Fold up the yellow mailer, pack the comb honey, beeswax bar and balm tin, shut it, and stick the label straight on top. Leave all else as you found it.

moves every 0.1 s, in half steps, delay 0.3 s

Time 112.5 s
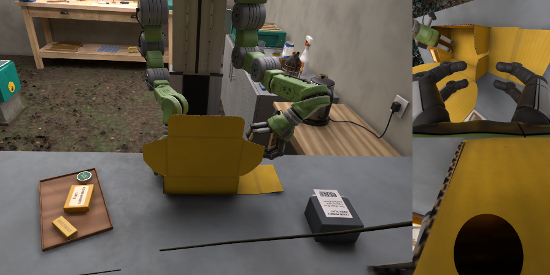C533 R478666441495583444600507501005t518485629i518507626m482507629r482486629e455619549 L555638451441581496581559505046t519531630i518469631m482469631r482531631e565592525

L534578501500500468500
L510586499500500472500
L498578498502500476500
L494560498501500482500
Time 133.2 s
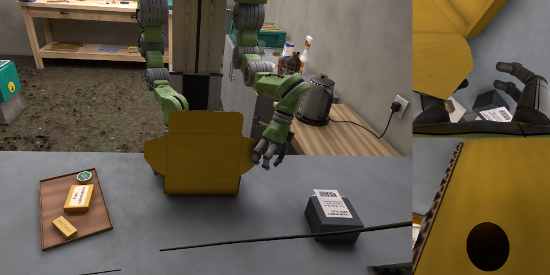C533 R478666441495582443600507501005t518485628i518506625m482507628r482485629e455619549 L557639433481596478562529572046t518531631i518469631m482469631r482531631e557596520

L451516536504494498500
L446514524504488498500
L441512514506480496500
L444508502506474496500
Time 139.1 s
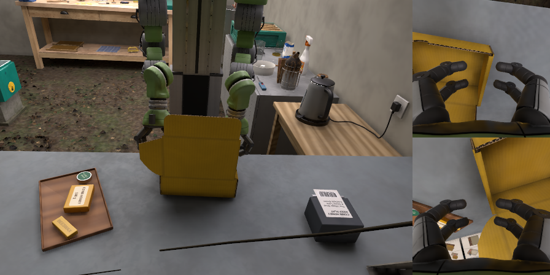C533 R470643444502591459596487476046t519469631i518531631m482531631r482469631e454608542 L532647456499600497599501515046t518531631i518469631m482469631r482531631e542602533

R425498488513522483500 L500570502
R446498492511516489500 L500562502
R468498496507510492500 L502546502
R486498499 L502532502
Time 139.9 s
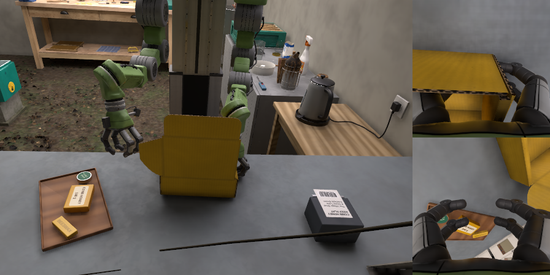C533 R444641439515595474581473448046t519469631i518531631m482531631r482469631e445600530 L532670456500600498600500505044t518531631i518470629m482470630r482531631e542611533

Li500497504m500497503
hold
Li500496505
Lm500496504
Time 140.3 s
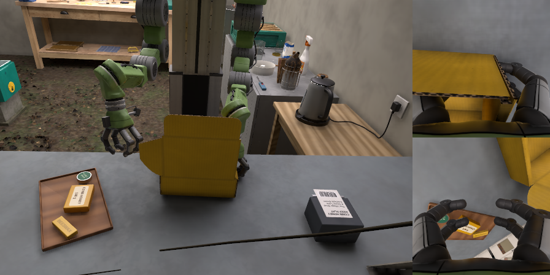C533 R444641439515595474581473448046t519469631i518531631m482531631r482469631e445600530 L531670456499600498600501505044t518531630i518471628m482471629r482531631e542612533

Lt500501500i500496506
R502498502 Li500495506m500496504
Li500495506
Lm500495504
Li500494506
Lm500495504
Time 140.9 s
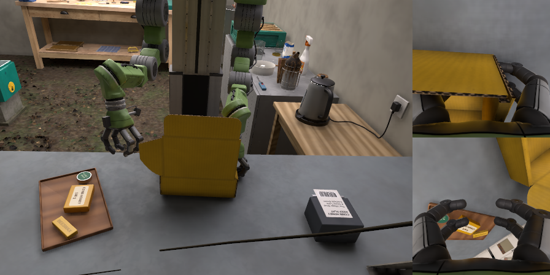C533 R444641439515595474581473448046t519469631i518531631m482531631r482469631e445600530 L532670456499600498600501504045t518531631i518470629m482470629r482531631e543612533

R500500498 Li500494506
R497498486502502498500 L502524506m500495504
R492498469504506496500 L502526504i500494506
R484496443509514493500 L502528504i500493506m500494504
R478496422511520489500 L504530504
R493494413509520489500 Li500492507
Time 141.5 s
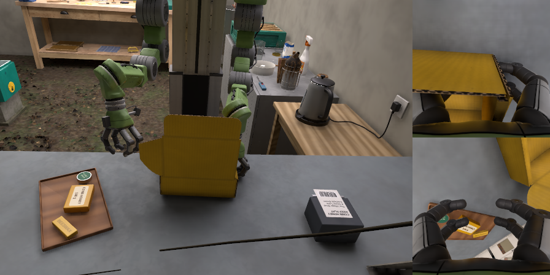C533 R443641439515595474581473447046t519469631i518531631m482531631r482469631e444600529 L532670456498600497600502504046t518531631i518470630m482470630r482531631e543612533

R516494421507516490500 Lm500493504
R548494445
R572496473500504498500 L504530506i500491507m500492504
R570500507
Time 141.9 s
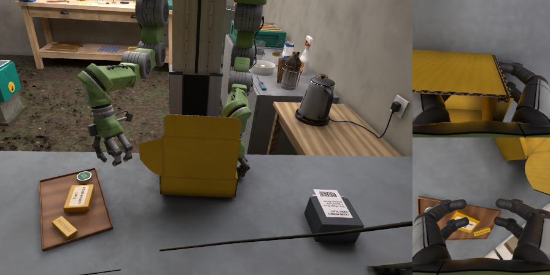C533 R440640425519596479572472436046t519469631i518531631m482531631r482469631e441592512 L532670456498600497600502504045t518531630i518470629m482470630r482531631e543612533

R554500532 Li500490507
R532502549 Lm500492504
R514504555 Li500491508
R508508557502500500500 Li500490508m500492504
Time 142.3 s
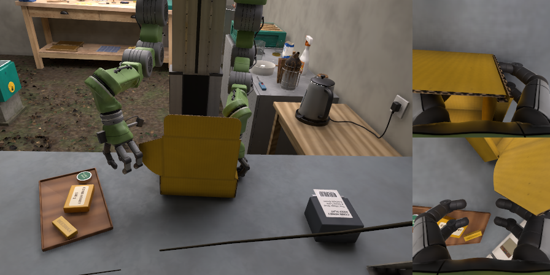C533 R452639419521596480568471433046t519469631i518531631m482531631r482469631e445588507 L532670456498600497600502504046t518531630i518470629m482470630r482531631e543612533

R512510555
R522512550i500499500
R533514547504502502500i500498499
R541516539504506502500i500497499
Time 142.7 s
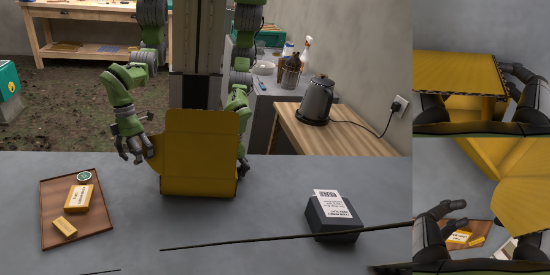C533 R456640430521596479568471432047t519469631i518532631m482531631r482469631e447593519 L532670456498600497600502504046t518531630i518469629m482469630r482531631e543612533

R548514530504510502500 Li500489508
R555512518504516502500 Lm500491504
R558508508504524504500 Lm500491505
R552502500504530504500 Li500488509
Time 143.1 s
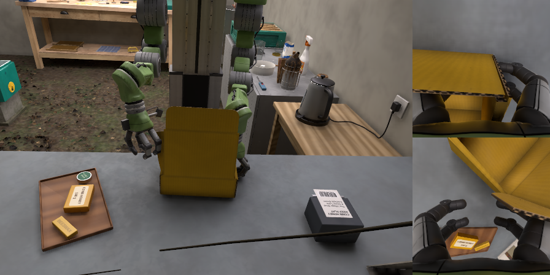C533 R462642440519596479566472430047t519469631i518532630m482531631r482469631e450596528 L532670456498600498600502504046t518531630i518470630m482469630r482531631e543612533

R544502497504532502500 Lm500491505
R539502493502534502500 Li500488508
R535502489502534502500
R531502484502534502500
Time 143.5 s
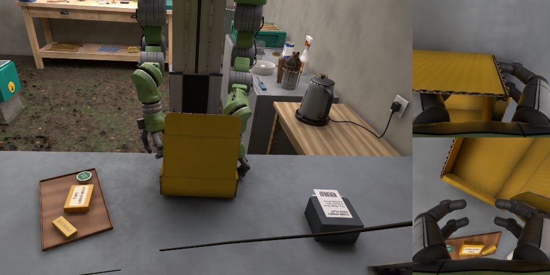C533 R472643443514597479553475419045t519469631i518530630m482531631r482469631e454596531 L532670455498600497600502504046t518531630i518469630m482469631r482531631e543612533

R530502480502534502500i500501500 Lm500492504
R526502474502532500500i500501501
R522502472500528500500 Lm500492503
R516502477498520500500
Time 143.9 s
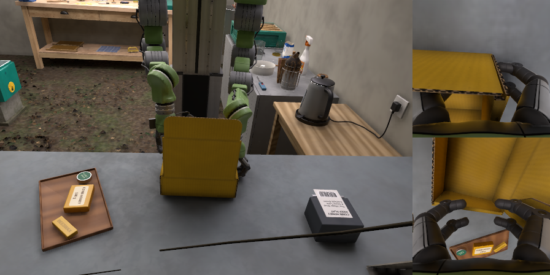C533 R480643442508597478531476408045t519469631i518530630m482531631r482469631e458595529 L532670455498600497600502504047t518531630i518469630m482469631r482531631e543612533

R509502483498512500500i500501500
hold
R500500494500502500500
Ri500502500 Lm500493503
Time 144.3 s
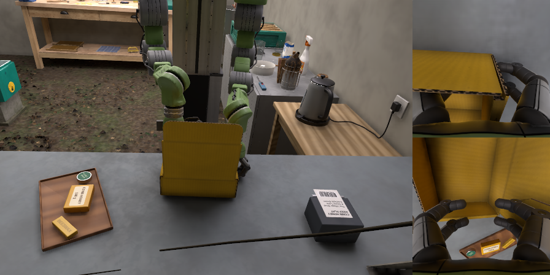C533 R484643437503597477511476403045t519469631i518530631m482531631r482469631e461593524 L532670455498600497600503504047t518531630i518468630m482468631r482531631e543612533

hold
R500502498
Ri500502500
Lm500494503
hold
R498502496i500502500
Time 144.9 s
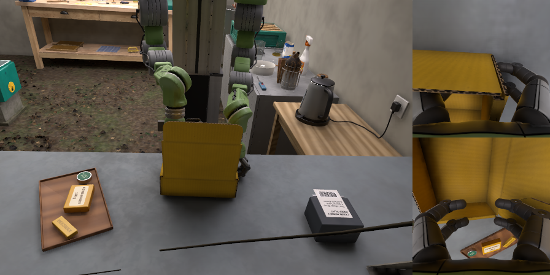C533 R485643436502597476509476403045t519469631i518530631m482531631r482469631e462592524 L532670455497600498600503504047t518531630i518468630m482468631r482531631e543611533

R498504494
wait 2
Ri500502500
Lm500495502
R498502502
R495502508 L500528506
R495500520 L500522506
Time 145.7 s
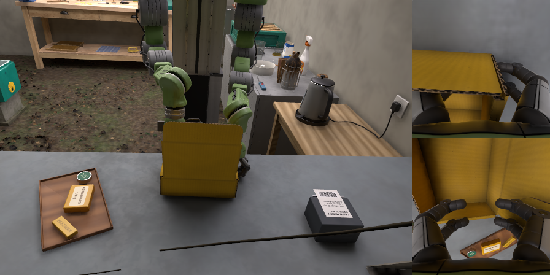C533 R485643436502597476509476403046t519469631i518531631m482531631r482469631e462592524 L532670455497600498600503504047t518531630i518468630m482468631r482531631e543611533

R491498533e492516531 L500514506e496506506
R487496545502496500500 L500500506m500496502e496504506
R484494549502492502500 L500480506e498498504
R480492547504484502500 L500456504i500490504m500502499
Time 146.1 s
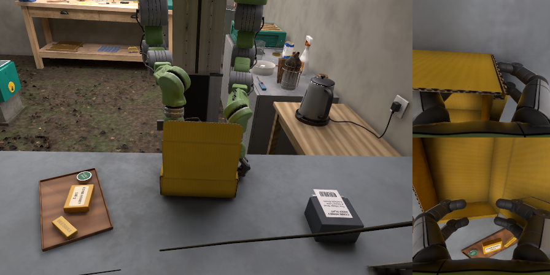C533 R484643438502597476509476403047t519469631i518532630m482531631r482469631e461593526 L532670455498600498600502504047t518531630i518468631m482468631r482531631e543611532

R479492543504476504500i500499500 L502432502i500499499m500504498
R477492538504472504500 L502418502i500508495m500504498
R475494536506470504500 L504412500i500509494m500503499
R475494534506468504500i500499500 L514418501500500500500i500507496
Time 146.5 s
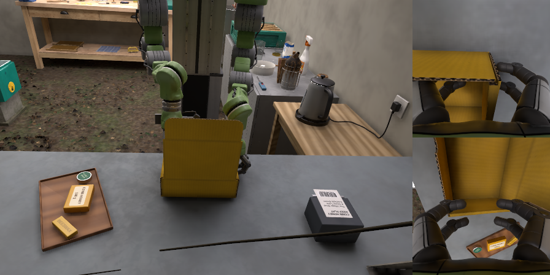C533 R481642447503597477515477404047t519469631i518532630m482531631r482469631e458595535 L532665455499600499600501505057t518531630i518459637m482465633r482531631e543610533

R476494532506468504500 L534432505498502500500
R476496530504468506500 L559452512496506502500t500499500i500502499
R478496528504468506500 L587474519492510501500
R482496525502472506500 L597490523490510501500
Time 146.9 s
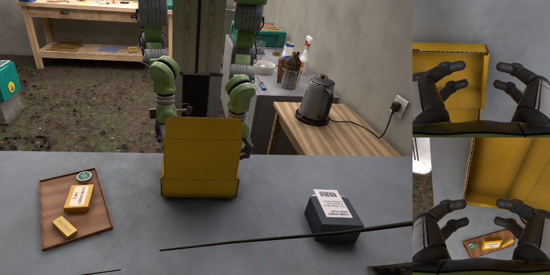C533 R476641454505598480533479408047t519469631i518532631m482531631r482469631e455596541 L533649455500600498600500505049t518531630i518467632m482468631r482531631e543602532

R487496517502478506500 L581496520492508501500
R489498513502482504500 L563498517494506502500
R487500509500484504500 L557500514494506500500
R487500509500486504500e498502504 L557500516494506500500e517518513
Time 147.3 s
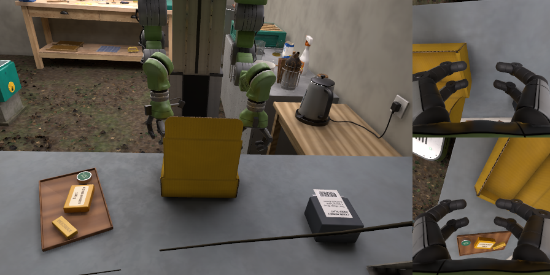C533 R471640460505598483557483420046t519469631i518531631m482531631r482469631e453597545 L550641458498600492600502499046t518531630i518469631m482469631r482531631e549603537

R489498511500486504500 L556498522494506500500e517518515
R491498513500484504500 L556498524494506502500
R491498513500484506500 L554498526494506502500
R489498511500484506500 L552496526492506501500
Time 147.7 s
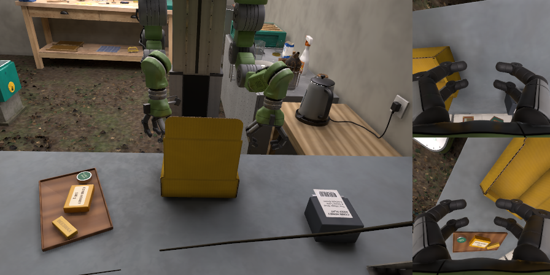C533 R469640462504599484567485427046t519469631i518531631m482531631r482469631e453598546 L563640461497599487600503494046t518531630i518469631m482469631r482531631e553606541

R489500511500484504500 L552498528492508499500
R489498511500484504500 L552498530494508500500
R489498511500484504500 L552498530494508500500
R489498511500484504500 L550498532492508501500
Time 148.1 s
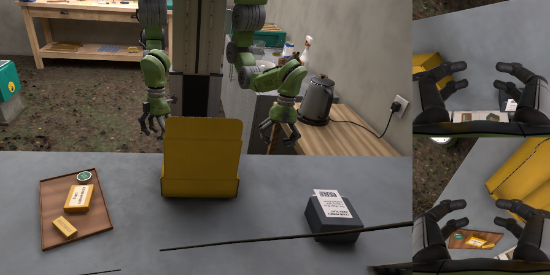C533 R467639465502599484576488436046t519469631i518531631m482531631r482469631e452599548 L575640466495598482599503489046t518531630i518469631m482469631r482531631e556608545

R489498511500486504500 L547498536492508501500
R489498511500486504500 L547498538492506501500
R487498511500484504500 L547498538492508501500
R487498511500484504500 L545498538492508501500
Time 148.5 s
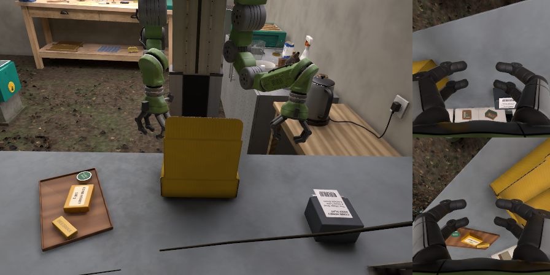C533 R464639467502599484583490446046t519469631i518531631m482531631r482469631e452600550 L586640472493597477598503483046t518531630i518469631m482469631r482531631e559610550

R489498511500484504500 L545498540492508501500
R489498511500484504500 L543498541492508501500
R489498511500484504500 L543496543492508501500
R487498513500482506500 L546496554490510501500
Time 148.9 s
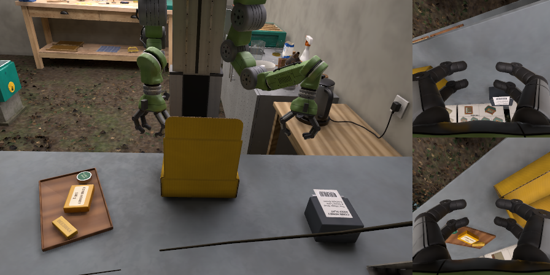C533 R462639469501599483589492455046t519469631i518531631m482531631r482469631e451600552 L596639480490595471597504477046t518531630i518469631m482469631r482531631e561612554

R483498517499476508500 L559496575486514501500
R481498519499472508500 L563496589484516503500
R480498521499472508500 L559496597484516503500
R483498517500476506500e499506510 L548496586486514503500e510480525
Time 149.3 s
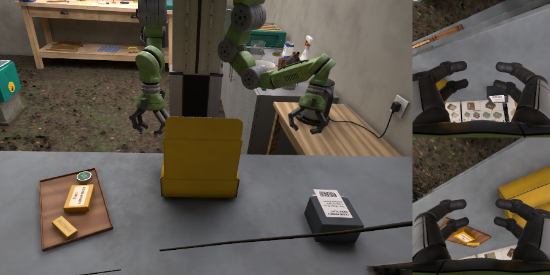C533 R460638471499599483594495467046t519469631i518531631m482531631r482469631e451601554 L605639489486593466595503470046t518531630i518469631m482469631r482531631e563612558

R487498511500482504500 L533498563490510501500
R492500505500490502500 L519500536496506500500
R496502504500496502500 L507500515
hold
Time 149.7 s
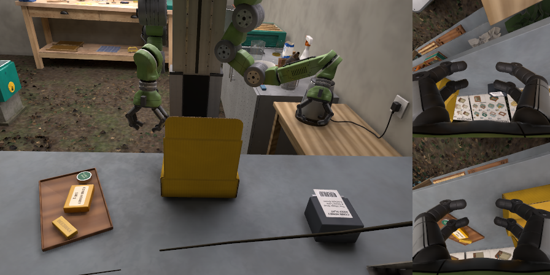C533 R456638474498598482599500486046t519469631i518531631m482531631r482469631e450603557 L618638508480588456591501459046t518531630i518469631m482469631r482531631e565610564

L498498502500500500500
hold
hold
hold
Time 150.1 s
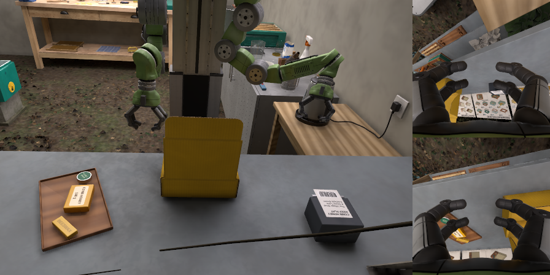C533 R455638475497598482600501491046t519469631i518531631m482531631r482469631e450603558 L620638512478587455590500457046t518531630i518469631m482469631r482531631e566609565

hold
R498498506
R498496506
hold
hold
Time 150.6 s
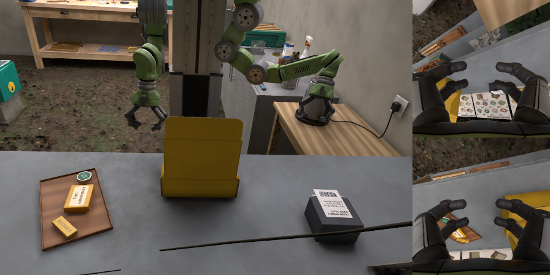C533 R455638475497598482600501491046t519469631i518531631m482531631r482469631e450603558 L620638512478587455590500456046t518531630i518469631m482469631r482531631e566609565

hold
Rt500498503i500502503m500502503r500498503
Rt500490510i500512511m500512511r500488511
Rt500475516i500528516m500528516r500472516
Rt500467512i500534512m500534512r500466512
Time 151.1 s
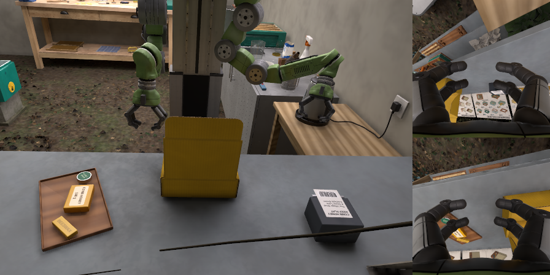C533 R455638475497598482600501491046t519469631i518531631m482531631r482469631e450603559 L620638512478587455590500456046t518531630i518469631m482469631r482531631e566609565

Rt500471505i500528505m500528505r500472505
Rt500483500i500515500m500516500r500484500
Rt500492499
hold
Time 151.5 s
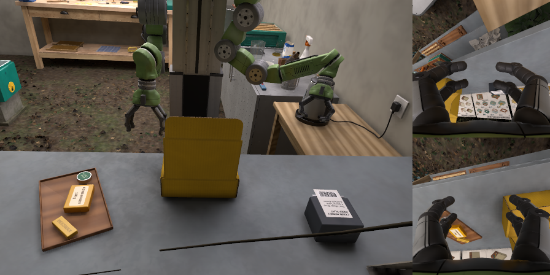C533 R455638475497598482600501491110t519438647i518564647m482564647r482436647e450603558 L620638512478587455590500456046t518531630i518469631m482469631r482531631e566609565

Ri500501500
B502496500
B506486500
B511472500
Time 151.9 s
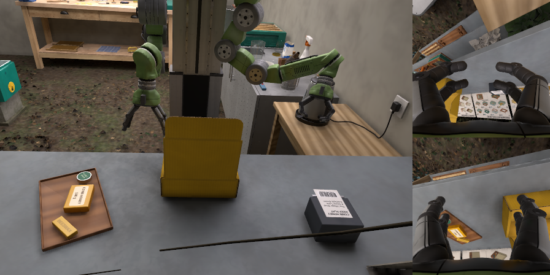C533 R455638475497598482600501491126t519426647i518573647m482574647r482425647e450603558 L620638512478587455590500456046t518531630i518469631m482469631r482531631e566609565

B516460500
B520450500
B522445500
B523444500
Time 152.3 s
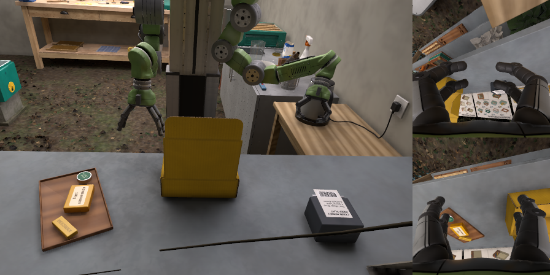C533 R449637472496598482600502491126t519426647i518574647m482574647r482425647e444603556 L614638509478586455590500457046t518531630i518469631m482469631r482531631e560609563

B522447500
B519454500
B514464500
R506496506 B509477500
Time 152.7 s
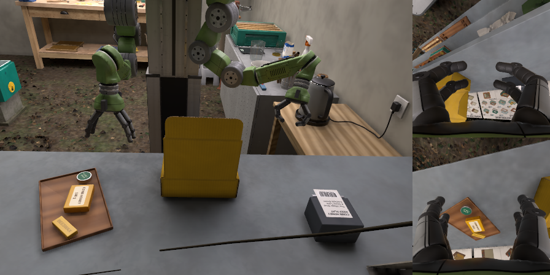C533 R424638460497598482600501491126t519426647i518574647m482574647r482425647e423603545 L589637497479587455590500456046t518531630i518469631m482469631r482531631e538609552

B504490500
hold
hold
hold
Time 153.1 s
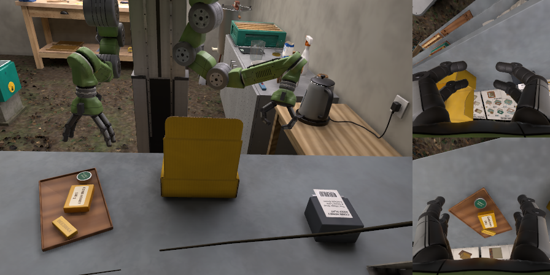C533 R411638454498598482600501491126t519426647i518574647m482574647r482425647e407603538 L576637490479587455590499456046t518531630i518469631m482469631r482531631e523609544

hold
hold
hold
hold
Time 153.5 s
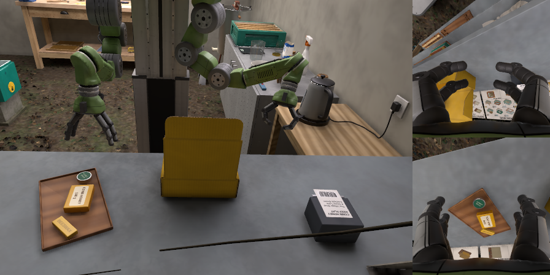C533 R413637455497598482600502491126t519426647i518574647m482574647r482425647e407603537 L578638491478586455590500457046t518531630i518469631m482469631r482531631e523609544

hold
hold
R501500486500498500500t500506500i500494500m500494500r500506500
R501502464500494500500t500512500i500489500m500488500r500512500
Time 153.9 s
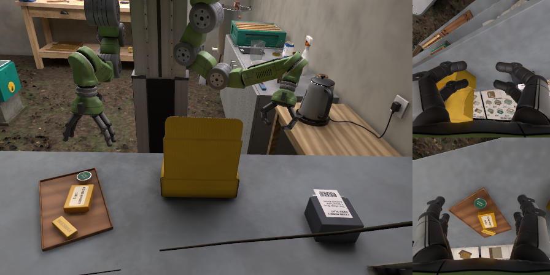C533 R412638454497598482600501491126t519426647i518574647m482574647r482425647e407603537 L577638491478587455590500456046t518531630i518469631m482469631r482531631e523609544

R503504434502490498500t500512500i500489500m500489500r500512500e505502432
R505504410502486498500t500509500i500490500m500490500r500511500e507500406 Le500500500
R506504392502484500500t500506500i500489500m500489500r500511500
R507504386502482500500t500504500i500489500m500489500r500510500
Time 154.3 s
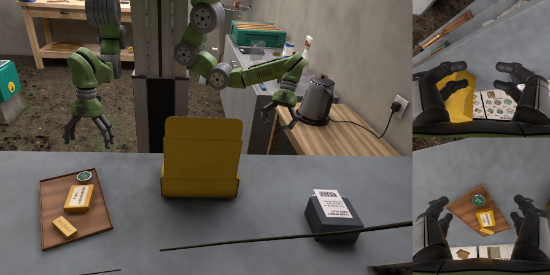C533 R412638451497598482600501493119t519433647i518568647m482568647r482432647e407603534 L578638491478587455590500457046t518531630i518469631m482469631r482531631e523609544

R506502390502482498500t500505500i500496500m500497500r500504500
R508500400500484498500t500506500i500497500m500497500r500503500
R506500426498488500500t500502501i500491500m500491500r500509500
R502500452496492500500t500498500i500499500m500499500r500501500
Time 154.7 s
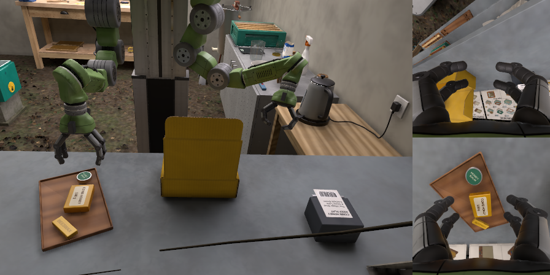C533 R414640426500599486600501506093t519444647i518553647m482552647r482447647e409601511 L577638491478587455590500457046t518531630i518469631m482469631r482531631e523609544

R500500478496496500500t500502500i500500499m500500499r500499500
Rt500503499
Ri500501500
Ri500501500m500501500
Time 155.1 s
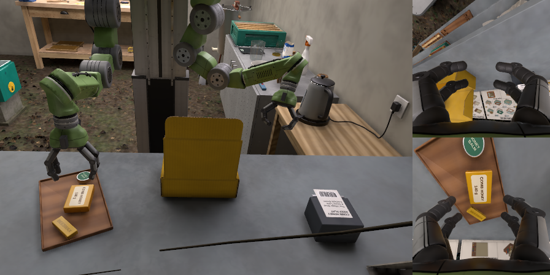C533 R415640411502599487599500514087t519446647i518549647m482549647r482452647e409596495 L577638491478587455590500456046t518531630i518469631m482469631r482531631e523609544

hold
R498512500
R498526500
R496546500
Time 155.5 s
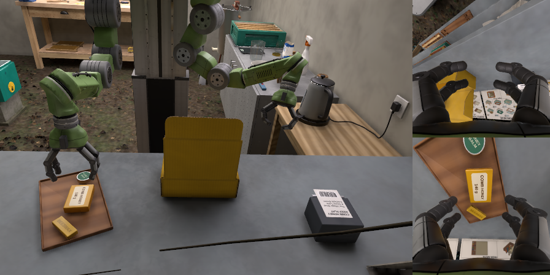C533 R415640411502599486599500514085t519449647i518550647m482550646r482450647e409596495 L577638491478587455590500457046t518531630i518469631m482469631r482531631e523609544

R496562498500498500500
R496568500
R498564500
R498556502
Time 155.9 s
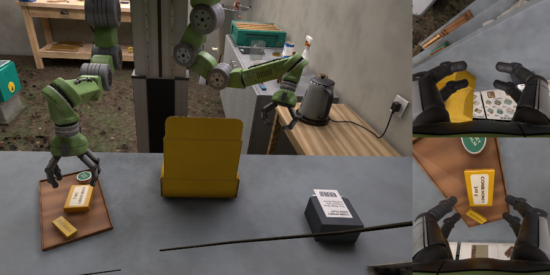C533 R415647411502599486599500514085t519449647i518551647m482551646r482450647e409599495 L577638491478587455590500456046t518531630i518469631m482469631r482531631e523609544

R498542502
R500528502
R500514502
R500506502
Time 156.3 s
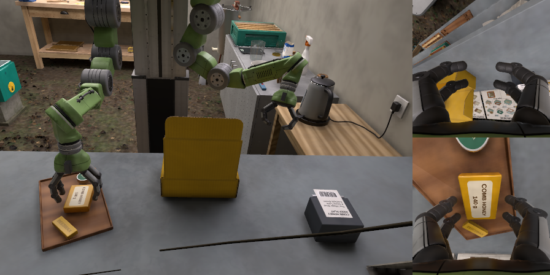C533 R415661410502599487599500515085t519449647i518551647m482551646r482450647e409604495 L577638491478587455590500456046t518531630i518469631m482469631r482531631e523609544

hold
hold
hold
Rt500505500i500495500m500495500r500504500
